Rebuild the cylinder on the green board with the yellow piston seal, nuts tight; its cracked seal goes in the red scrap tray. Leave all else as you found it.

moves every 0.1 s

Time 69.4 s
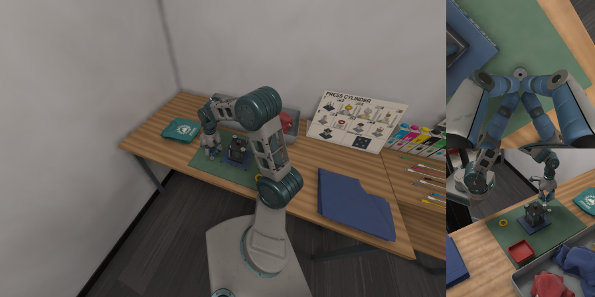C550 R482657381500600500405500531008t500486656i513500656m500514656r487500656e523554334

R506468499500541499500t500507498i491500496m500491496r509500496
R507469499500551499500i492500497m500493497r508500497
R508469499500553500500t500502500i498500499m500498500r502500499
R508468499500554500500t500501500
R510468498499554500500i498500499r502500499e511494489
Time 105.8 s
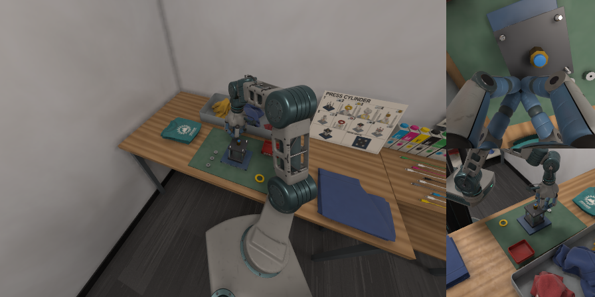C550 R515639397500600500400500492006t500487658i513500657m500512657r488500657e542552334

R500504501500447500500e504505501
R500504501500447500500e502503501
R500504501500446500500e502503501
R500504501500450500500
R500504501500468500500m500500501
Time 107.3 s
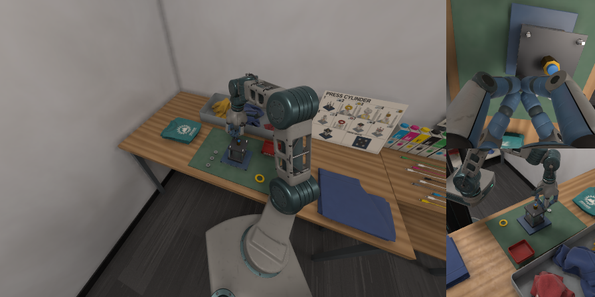C550 R515637397500600500410500457006t500488658i513500657m500513658r487500658e543552333

R499500500500552500500
R499500500500552500500i499500501
R500500500499553500500e499500501
R500500500499553500500
R501500500500553500500
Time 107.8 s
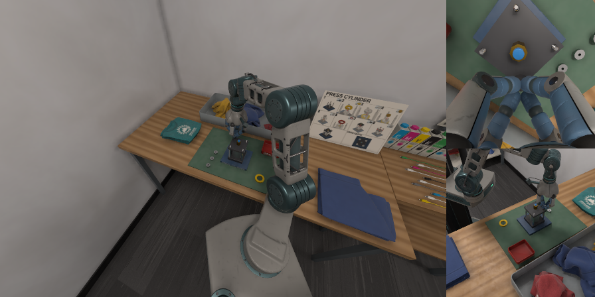C550 R515637397500600500414500551007t500488658i513500658m500513658r487500658e541551333

R500500500500553500500
R500500500500553500500
R500500500500553500500
R500500500500552500500
R500500500500552500500e500500500
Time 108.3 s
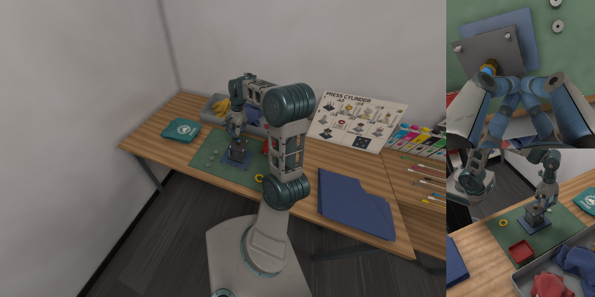C550 R515637397500600500494500600007t500488658i513500658m500513658r487500658e540550332

R500500500500553500500
R501500500500553500500
R500500500500553500500
R499500500500553500500
R500500500500553500500
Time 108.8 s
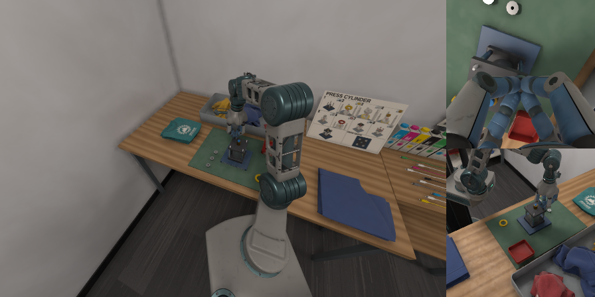C550 R515637397500600500579500561007t500488658i513500658m500513658r487500658e538549332

R500500500500552500500
R500500500501552500500
R500500500501553500500
R500500500500553500500e497499500
R500500500500553500500
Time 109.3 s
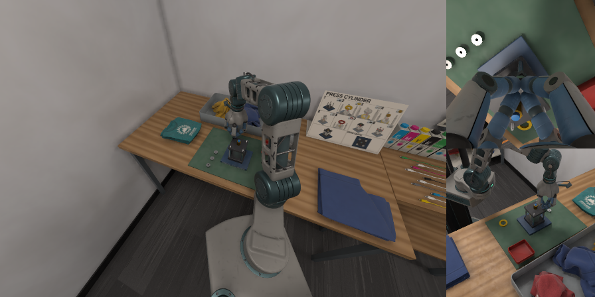C550 R515637397500600500595500468007t500488658i513500658m500513658r487500658e536548331

R500501500500549500500
R500505500500531500500
R500509500500508500500
R501507500500480500500
R500504499500458500500
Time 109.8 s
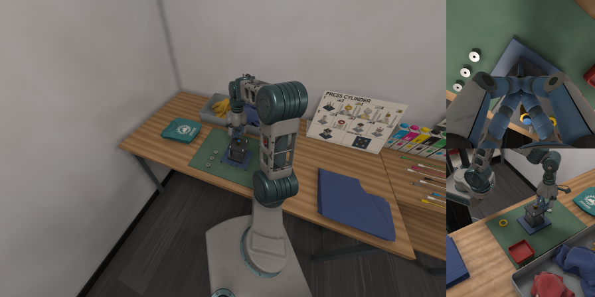C550 R515639397500600500588500453006t500488658i513500658m500513658r487500658e534548332

R500504500500448500500t500500499i500500499m500499500
R500504500500446500500
R501504500500446499500
R501504500499446499500
R501504500499446500500e508504503
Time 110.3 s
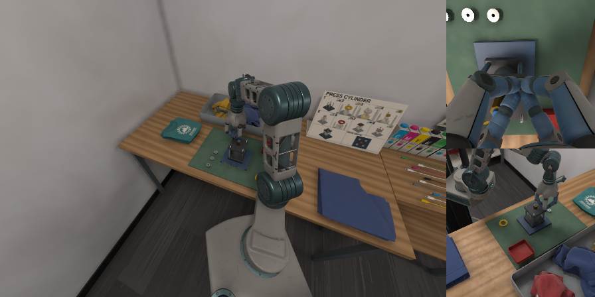C550 R515639397501600500589499546006t500487657i513500657m500513657r487500657e536549333

R501504500499446500500
R501504501500446500500
R500504501500446500500i499500500
R500503501499446500500
R500504501499446500500t500500501
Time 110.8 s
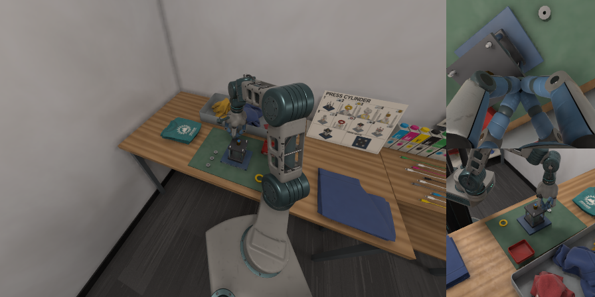C550 R515639397500600500512500599006t500487657i513500657m500512657r488500657e539550333

R500504500500446500500
R500504500500446500500i499500500
R500504500499446500500
R500504500499446500500
R501504500500446500500i499500500
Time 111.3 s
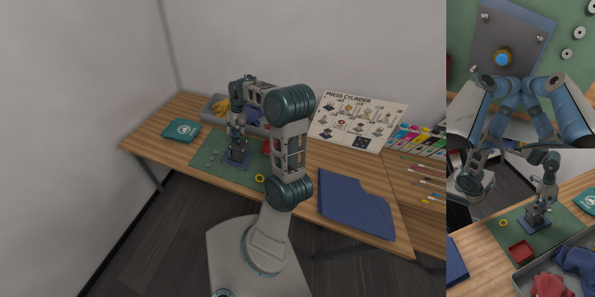C550 R515639397500600500424500565006t500488658i513500658m500512658r487500657e540551333

R501504500500446500500
R501504500500446500500
R501504501500446500500e504505502
R500504501500446499500e504506502
R500504501500446500500
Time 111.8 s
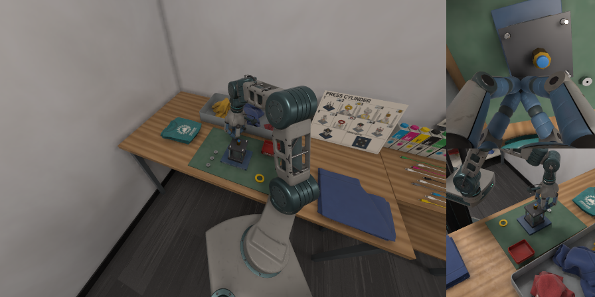C550 R515639397500600500401500483006t500488658i513500658m500512658r487500657e542553334

R500504501500446500500i498500499
R500504501500446500500
R500504501500446500500
R500504501500450500500t500499500
R500504501500468500500
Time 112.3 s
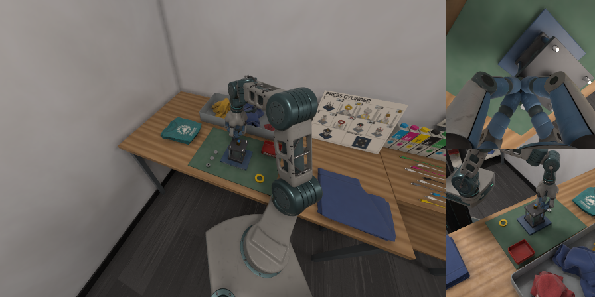C550 R515639397500600500462500407006t500488657i512500658m500513658r487500657e543554334

R500504501500487500500
Rm500500499
hold
hold
R500498501
R500494501500503500500m500499500
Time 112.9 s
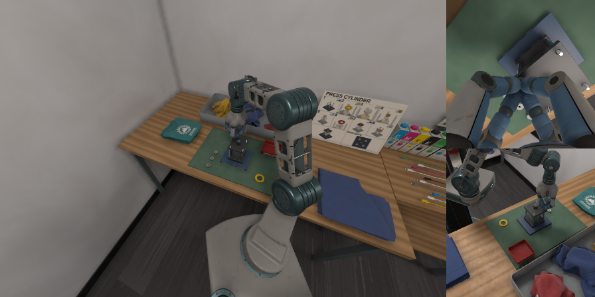C550 R515638397500600500467500406007t500487657i512500657m500513657r487500658e543554333

R500494500500521500500i500500499
R500497499500541500500i501500500
R500499500500551500500i501500500
R500499501500552500500i499500500
R500500500500552500500i499500500
